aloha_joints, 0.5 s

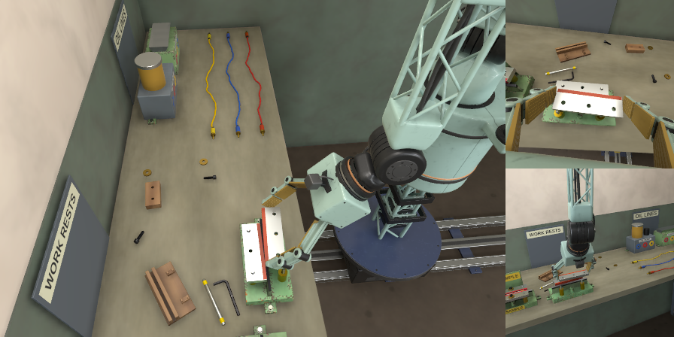R joints -45 41 134 53 -36 -6, 630 374 119, 63 -4 -78, -6 -100 0, 149. Torso joints 220. Base. Camera 718 784 849, -7 -64 -77, -100 10 0
[-0.782, 0.720, 2.334, 0.928, -0.622, -0.106, 0.85, 0.220, 0.000, 0.000, 0.000]

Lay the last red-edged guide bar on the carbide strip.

[-0.800, 0.741, 2.324, 0.896, -0.606, -0.108, 0.79, 0.220, 0.000, 0.000, 0.000]
